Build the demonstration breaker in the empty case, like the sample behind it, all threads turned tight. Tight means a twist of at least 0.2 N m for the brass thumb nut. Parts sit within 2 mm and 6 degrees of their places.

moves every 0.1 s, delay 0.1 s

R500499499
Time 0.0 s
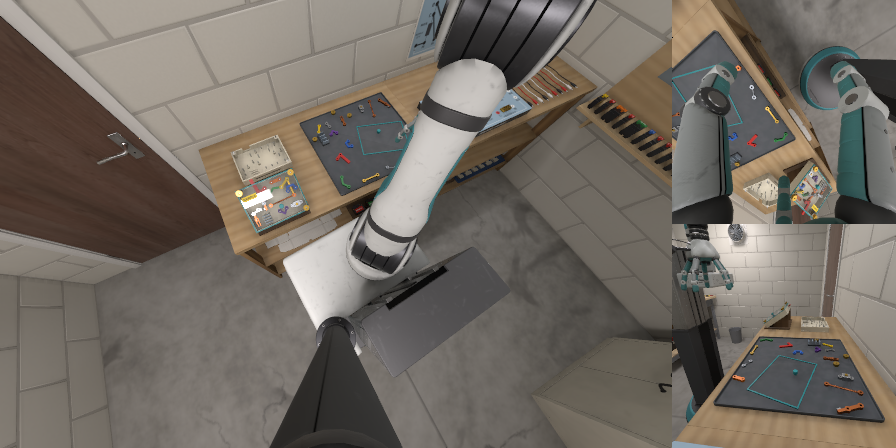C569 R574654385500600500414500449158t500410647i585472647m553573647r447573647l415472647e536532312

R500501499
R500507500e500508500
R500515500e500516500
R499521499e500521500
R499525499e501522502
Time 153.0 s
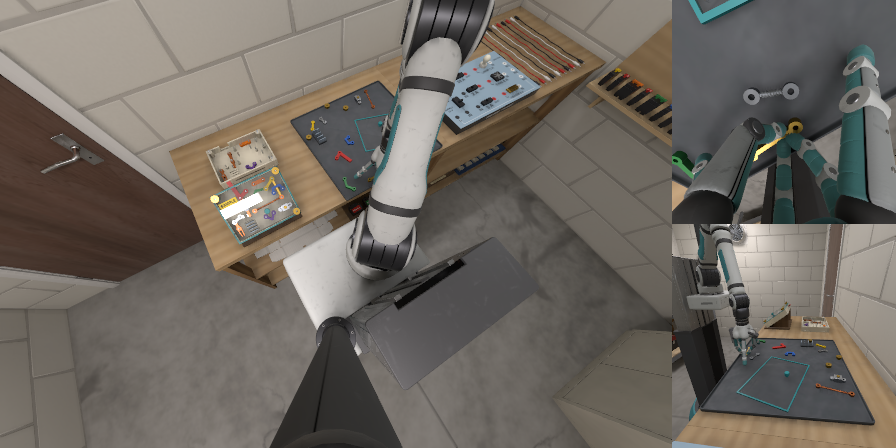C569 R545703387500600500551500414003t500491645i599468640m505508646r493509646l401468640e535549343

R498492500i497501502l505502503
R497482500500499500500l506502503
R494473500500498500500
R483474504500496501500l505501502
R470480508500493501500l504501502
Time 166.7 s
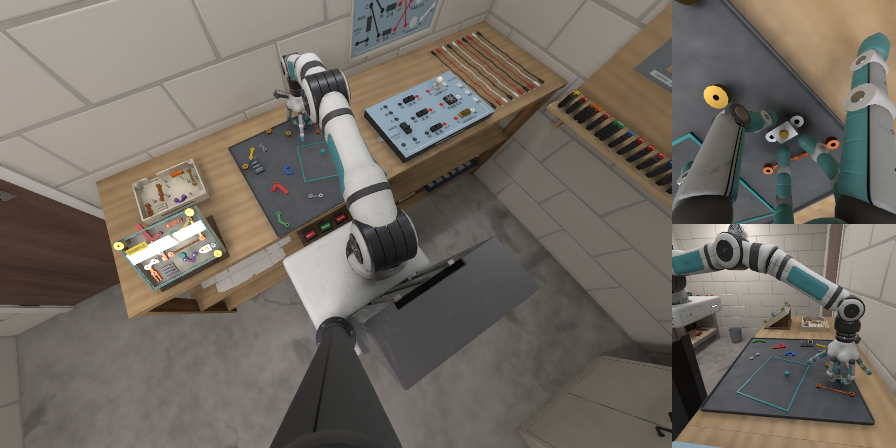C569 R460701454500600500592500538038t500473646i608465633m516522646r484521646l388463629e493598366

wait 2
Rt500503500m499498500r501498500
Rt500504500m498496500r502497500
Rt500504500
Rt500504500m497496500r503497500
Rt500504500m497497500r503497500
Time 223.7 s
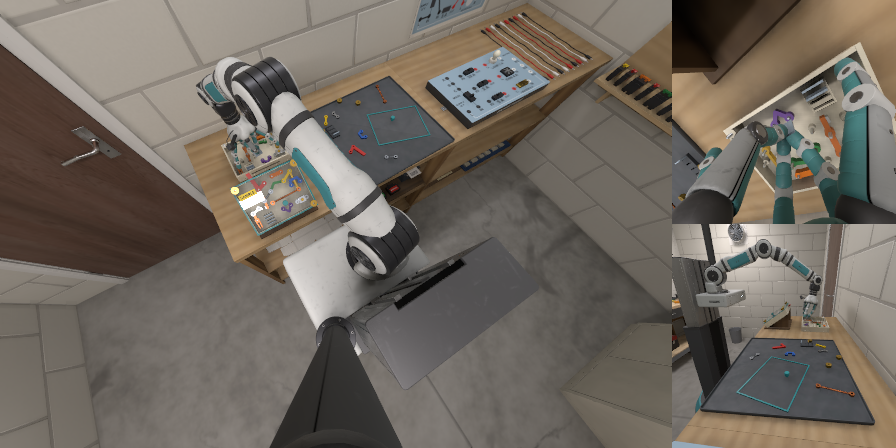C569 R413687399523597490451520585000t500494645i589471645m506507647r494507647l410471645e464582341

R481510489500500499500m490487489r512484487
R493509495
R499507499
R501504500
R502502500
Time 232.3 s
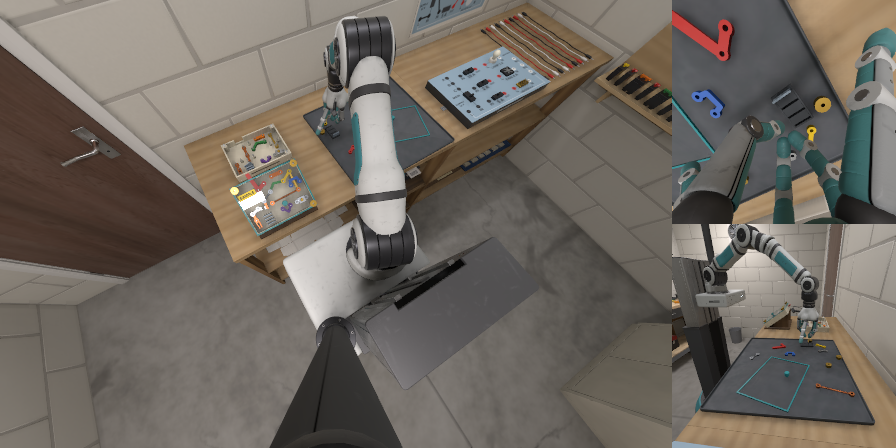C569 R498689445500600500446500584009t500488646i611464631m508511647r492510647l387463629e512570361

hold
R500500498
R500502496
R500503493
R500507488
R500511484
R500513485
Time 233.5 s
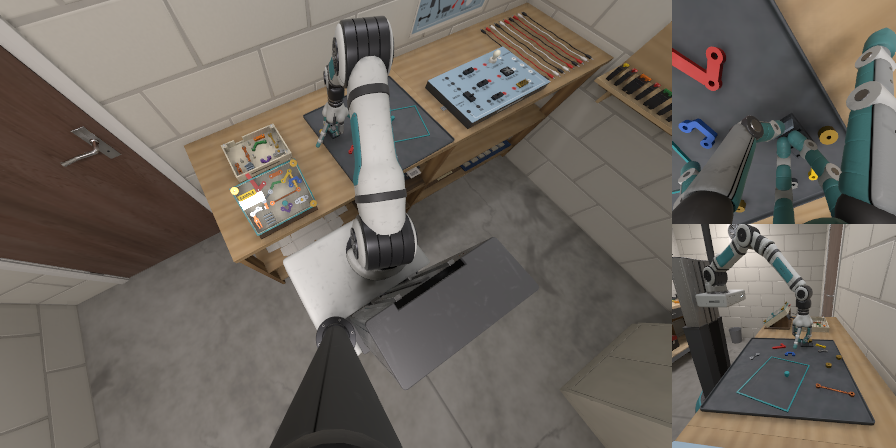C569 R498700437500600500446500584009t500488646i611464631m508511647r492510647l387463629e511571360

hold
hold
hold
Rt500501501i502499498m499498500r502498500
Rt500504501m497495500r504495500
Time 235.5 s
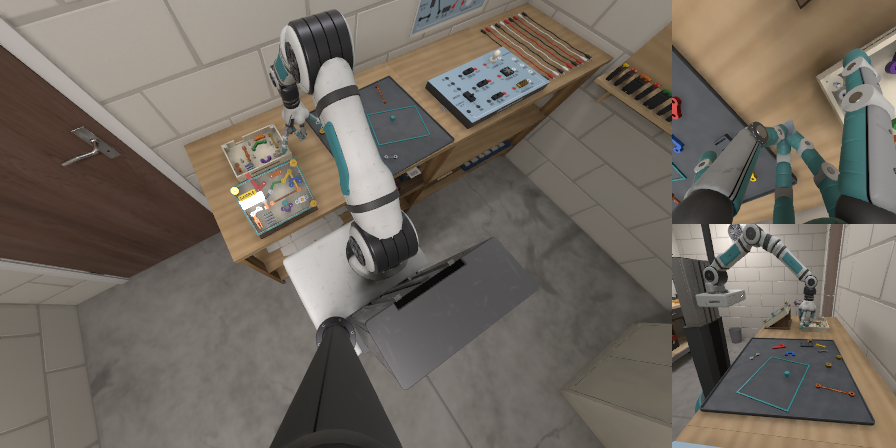C569 R456688420511599495448510585000t500494645i595469643m506507648r494507648l404469642e488566350

R439498474498501495500i498501501l504501502
R440498474498501496500
R440497474498500496500
R442497474498500496500i499500500l503501501
R447499476498500497500
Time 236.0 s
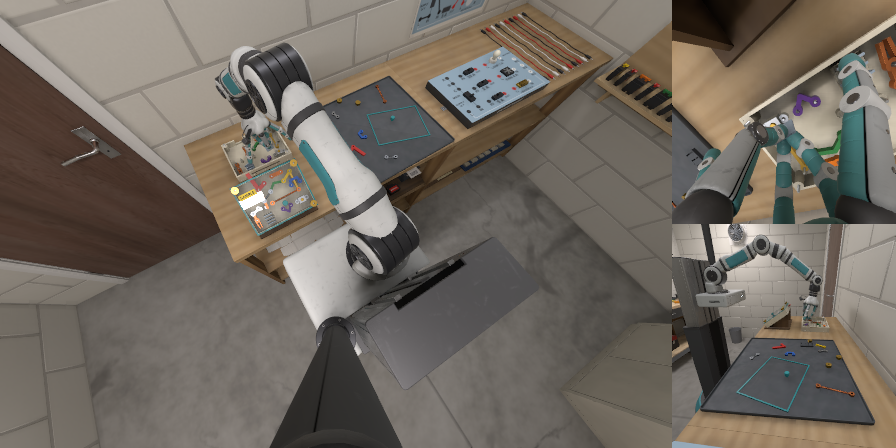C569 R422687405521597492450518585000t500494645i593470644m506507648r494507648l409470644e470577344

R454502480498500497500i498500501l502501501
R465506484t500516489i497501501m488484487
R475510488499500499500
R487510494
R497509498
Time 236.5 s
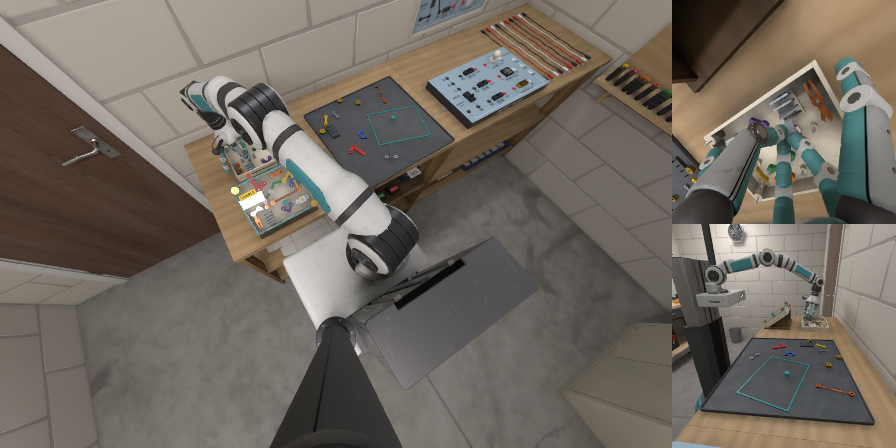C569 R405691398525596489451522584000t500495645i589471645m506508648r494508648l410471645e460591342

R501505500
R502502500
R502501500
hold
hold
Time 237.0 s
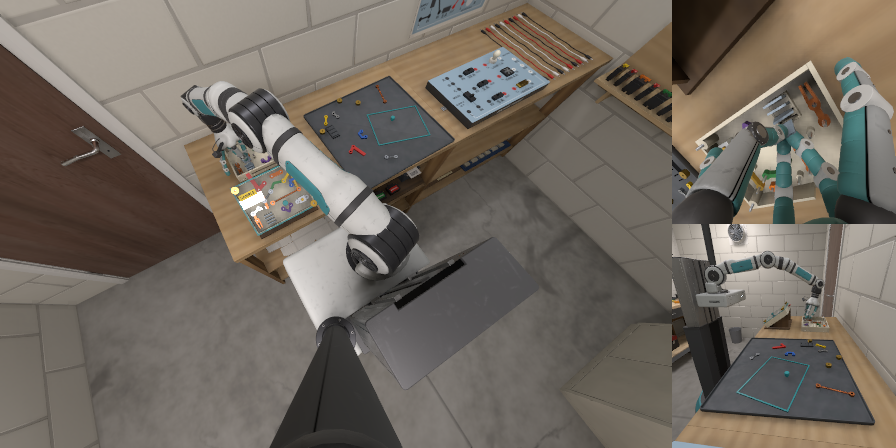C569 R405693398524596489451522584000t500495645i589471645m506508648r494508648l410471645e460592342

hold
hold
Rr512485488
hold
R502498500
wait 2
R502499499
hold
R502501499502500502500
R502503498503499503500
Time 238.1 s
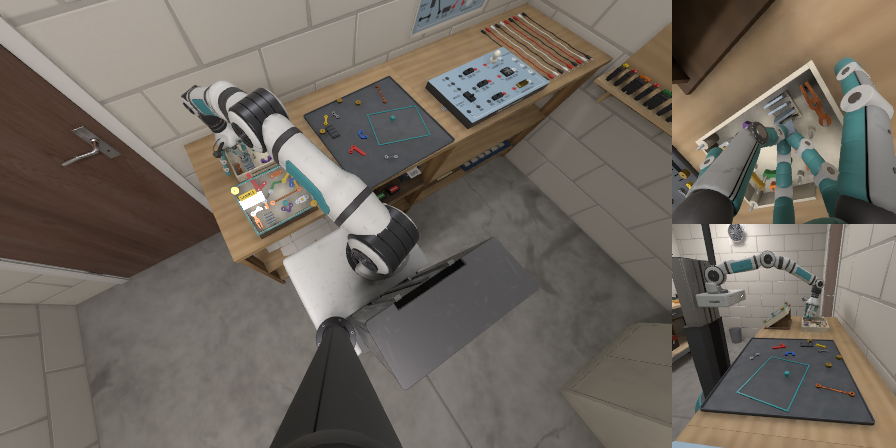C569 R405693398523597490450520584000t500495645i589471645m506508648r494508648l410471645e460591342

R502503497504499504500
R501503497504499504500
R501503497503499503500
R501503498
R502503499
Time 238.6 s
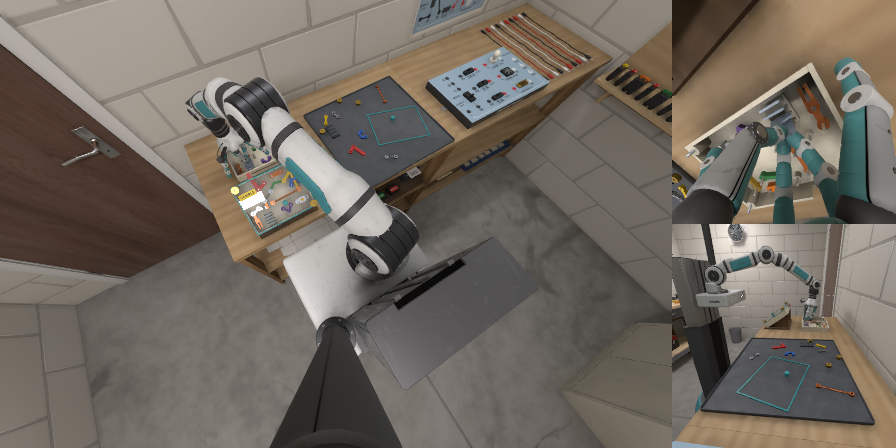C569 R405695397518598496448513584000t500495645i589471645m506508648r494508648l411471645e461585340

R502504500
hold
R501501500
R500501501
R500501501
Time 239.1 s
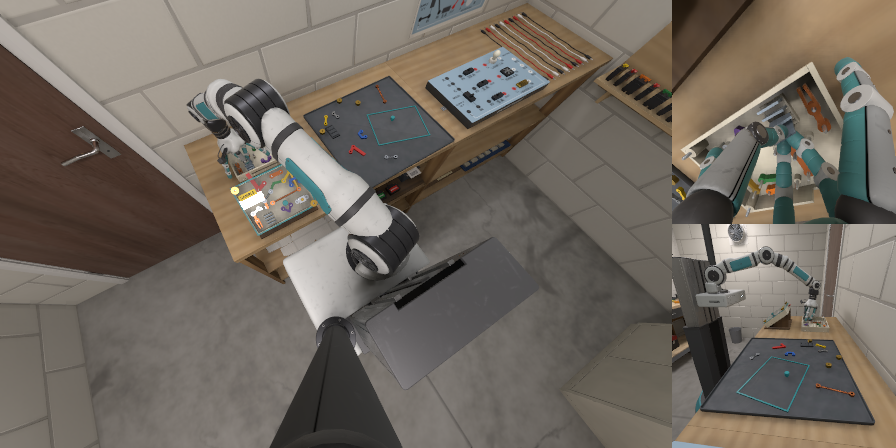C569 R404697397518598496448513584000t500495645i589471645m506507647r494508648l411471645e461586341

R500501501
R500500501
R500500499
R500500498
R501500497500500501500
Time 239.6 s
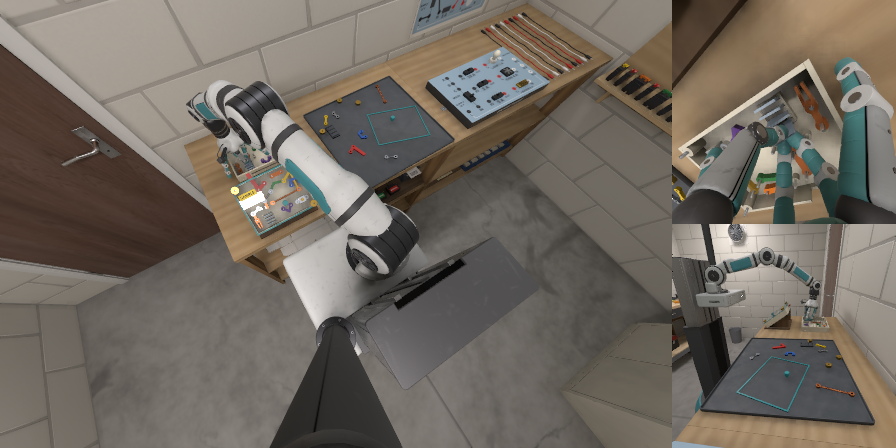C569 R404697398518598496448513584000t500495645i589471645m506508648r495508648l411471645e460587341

R502500497499501502500
R503501498499501504500
R504501499499502506500
R505502499499502507500
R505502500499501506500
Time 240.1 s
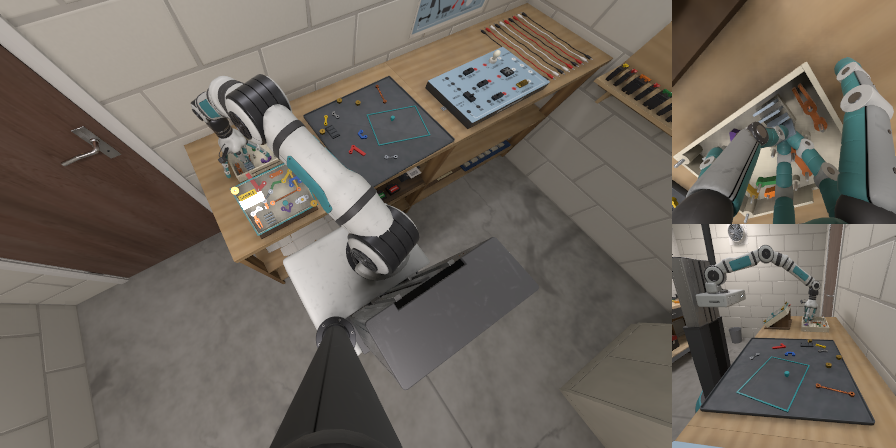C569 R404697397510599494449510585000t500495645i589471645m506508648r494508648l411471645e463583341

hold
R502501500500500501500
hold
hold
R502498499
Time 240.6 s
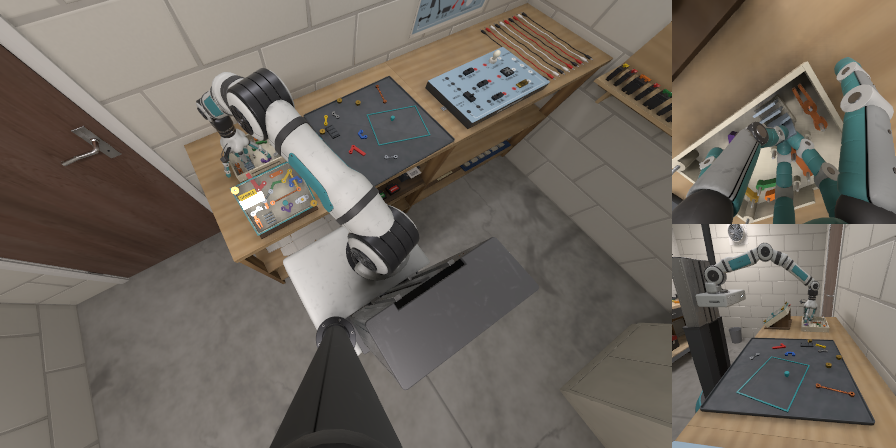C569 R404697397507600494449509586000t500496644i589471645m506508648r494508648l411471645e464582341

R502494499
R502490500m487483486
R501487500
R501490499
R501495499
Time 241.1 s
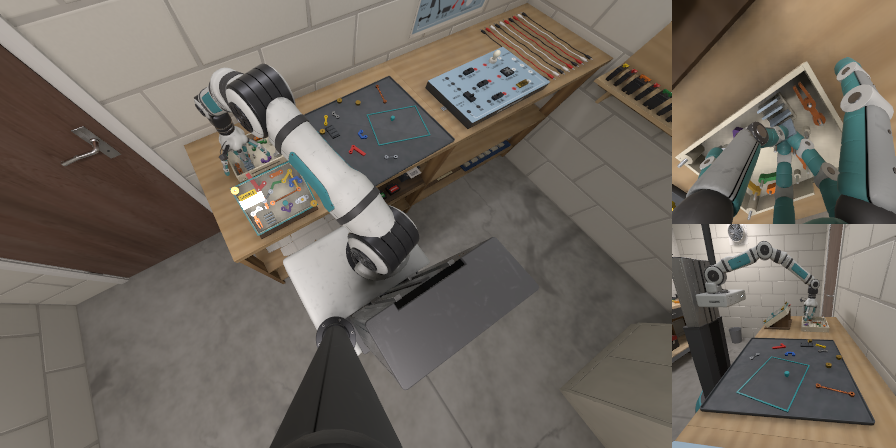C569 R405693397507600494449509586000t500496645i589471645m506508648r494508648l411471645e465579341

R501497500
hold
hold
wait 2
R501500499502500499500
R501502499504499497500
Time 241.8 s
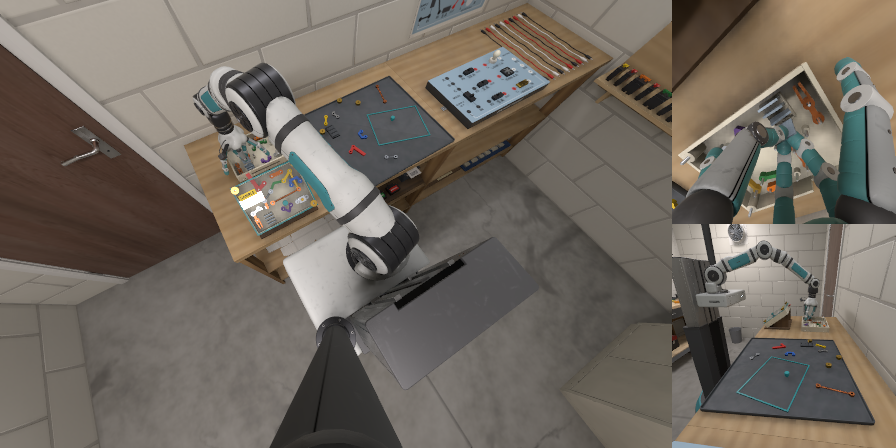C569 R405693397507600494449509586000t500496645i589471645m506508648r494508648l411471645e465579340

R501503498505499495500
R501503499504500495500
R501503499503500497500
R501503499502500499500
R501503499
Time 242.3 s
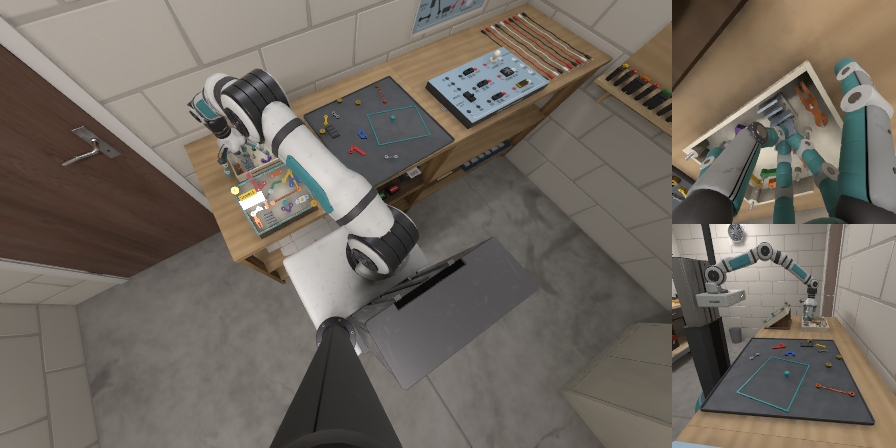C569 R405695397514599501449506586000t500496645i589471645m506508648r494508648l411471645e462580339

R501503500
R501502500
R502501500
R501500501
hold
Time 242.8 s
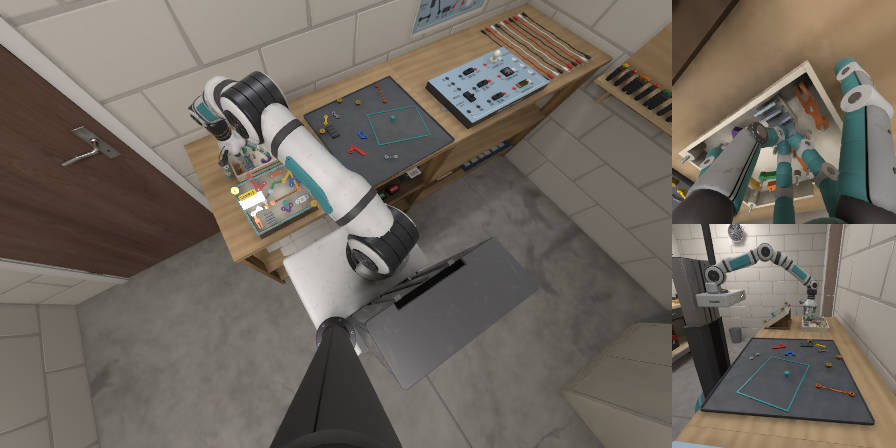C569 R404697397514599502449506586000t500496645i589471645m506508648r494508648l411471645e462582339

R500499501
R500499501
R500499500t499514491m486483486
R500499498
hold
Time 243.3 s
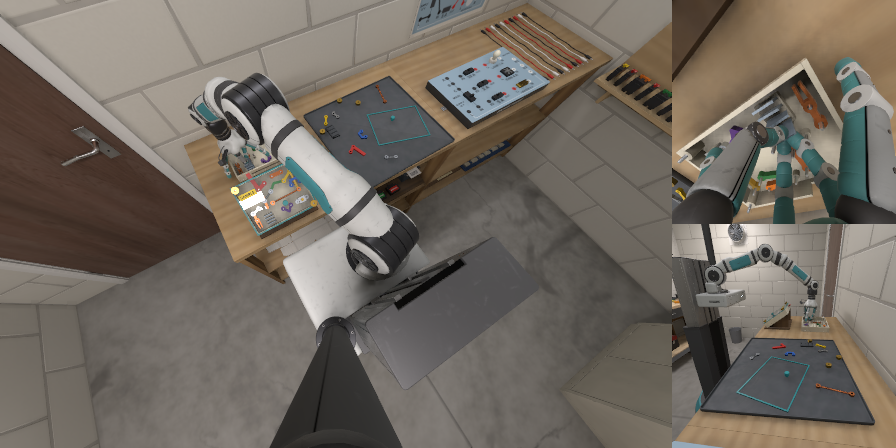C569 R404697398514599502449506586000t500495645i589471645m506508648r494508648l411471645e461582339

R501500498499500502500
R503500498499501504500
R504500499499501506500
R503500500499501507500
R504500500499502506500
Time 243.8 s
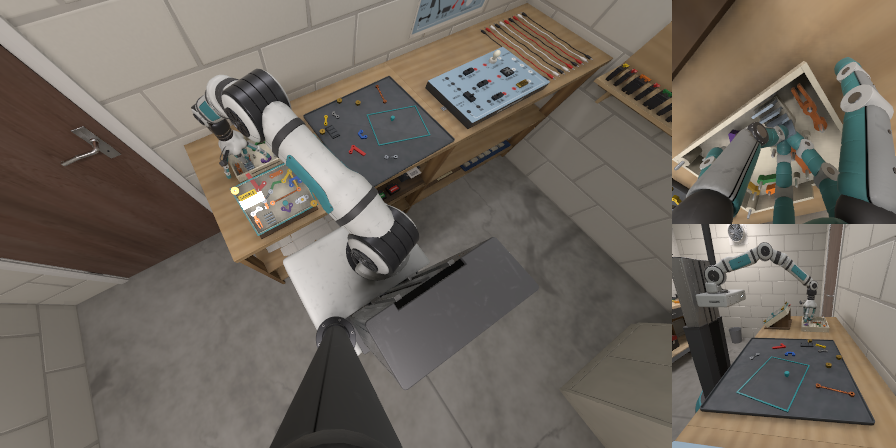C569 R404697397508600500450504586000t500495645i589471645m505508648r494508648l411471645e464579339

hold
Rt499515490m486482485r512485488
R501499500500500501500
hold
hold
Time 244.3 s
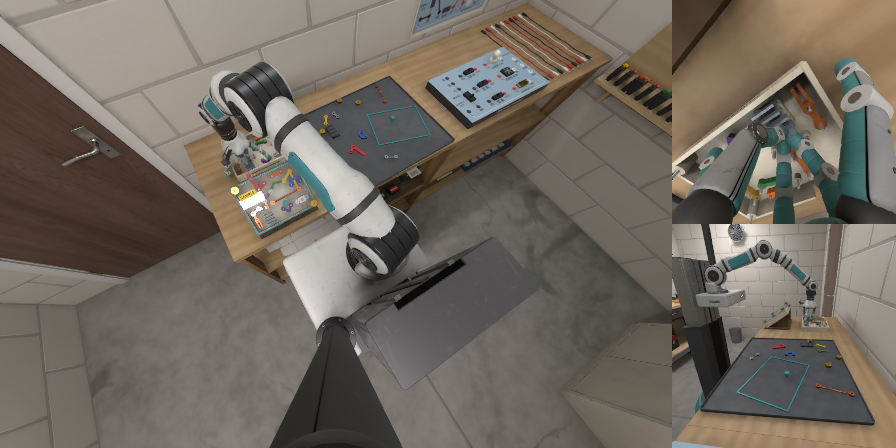C569 R405698397503600499451502587000t500495645i589471645m505508648r494508648l411471645e465578340

Rt499511493m489486489r509489492
Rt500504498m496495497r503496498
Rt500499500m500501500r500501500
hold
Rm500500499r500500499
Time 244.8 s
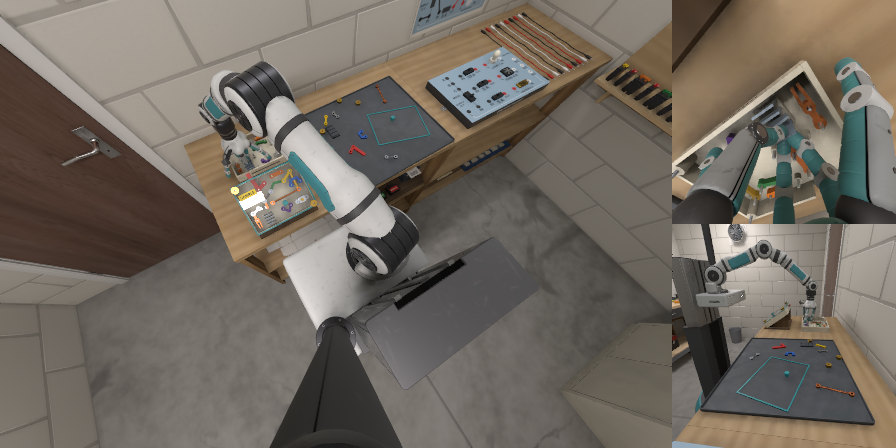C569 R404698397503600499451502587003t500494645i589471645m506510649r493510649l411471645e465578340

Rt500499500m500500499r500500499
Rt500496500m501501499r499501499
Rm501501499
Rt500495500
hold
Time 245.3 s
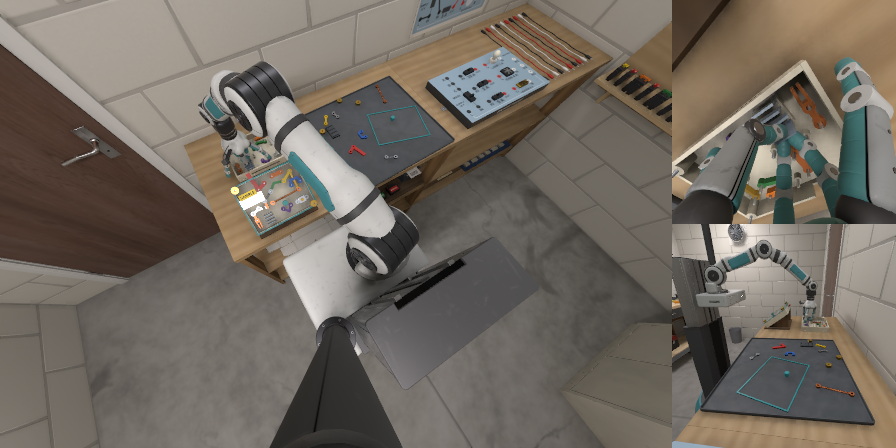C569 R404698397503600499451502587006t500493644i589471645m508511647r492511648l411471645e465578340

Rt500495502m501501500r499501500
R501497499t500495503
R501494500t500495503
R501488500t500495503
R501484501
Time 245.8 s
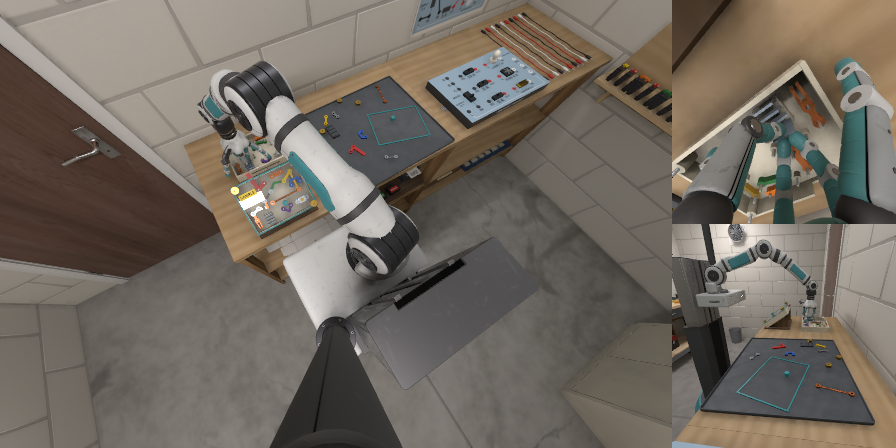C569 R404696397503600499451502587011t500489645i589471645m508512647r491512648l411471645e465577339

R502484502t500500501i507498497m500499500l493498496
R505486503i513496493m499499500r501499499l487496492
R508490505500500501500i513496492l482494488
R510494507i515495489m499499500r501499499l485495490
R507496505500500501500i512496491m499499499r501499499l489496492
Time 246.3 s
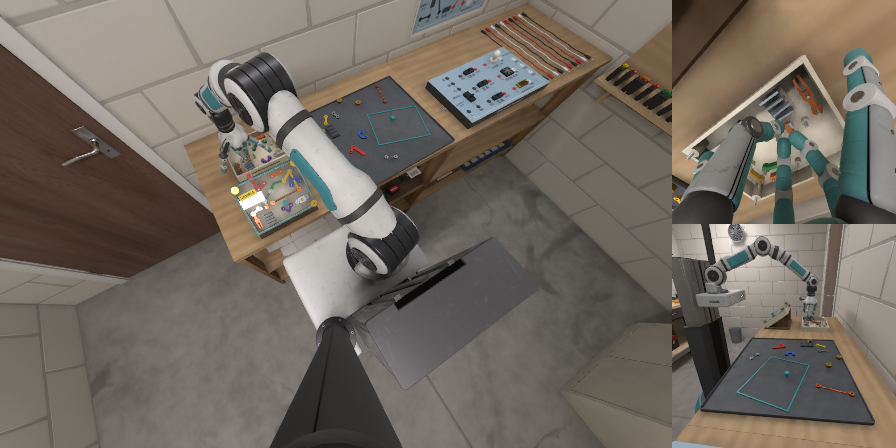C569 R406690399503600499451502587010t500488646i601467638m508511647r492511648l397467637e468573340

R504498502i509497493l494498495
Rt500499500l497499497
Ri502499498
Rl497499497
hold
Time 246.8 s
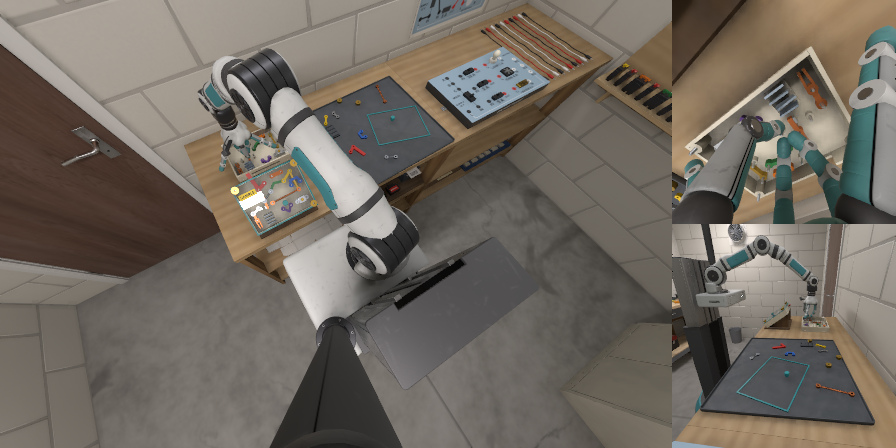C569 R407689400502600499451502587009t500487646i612463630m507510647r492511647l390464632e468573340

Rt500498500m501501500r499501500
R501498498500503501500t500495500m503504500r497504500
R502497497499508503500t500492500m505507500r495507500
R502498496497518507500t500490500m507509500r494509500
R502499495495528509500t500489500m507509500r493509500
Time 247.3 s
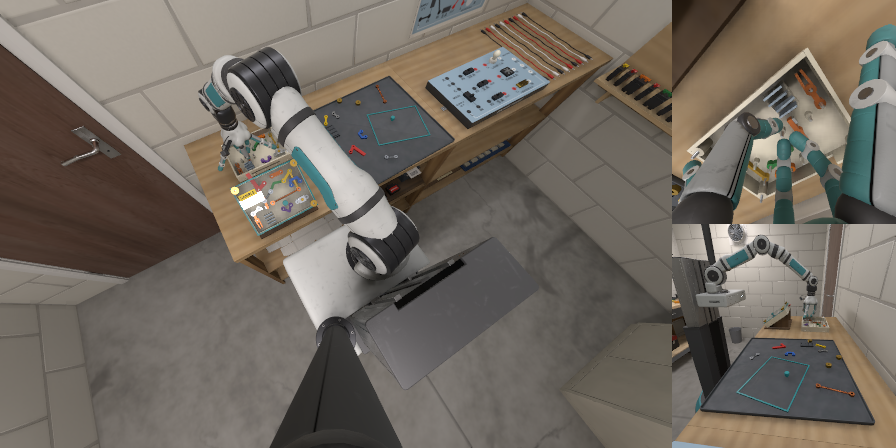C569 R407689399499600498459501591020t500481646i613463629m510515646r489515647l388464630e470571340

R503500495492533510500
R503501495490535511500r497504500
R503501495488536510500
R503501495487535509500
R502503496488530507500
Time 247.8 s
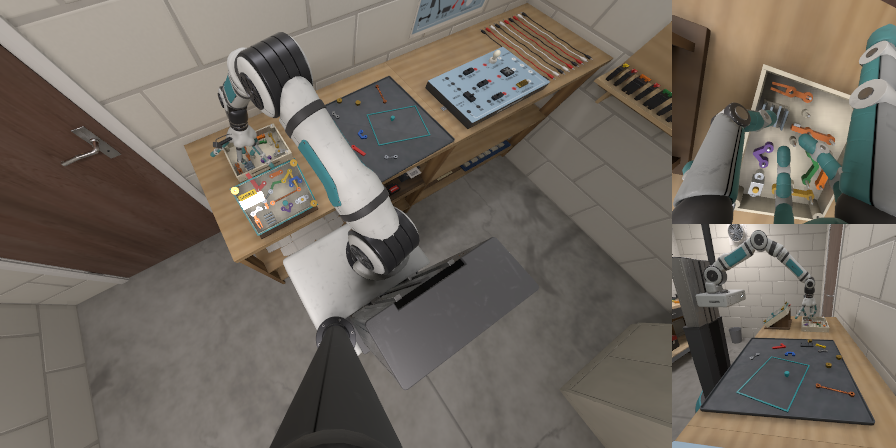C569 R407690396476596489521517596039t500472646i613463629m516522646r483522647l388464630e476567342

R502504497490523506500
R502505498494512504500
R502504499498504501500
hold
R501500499
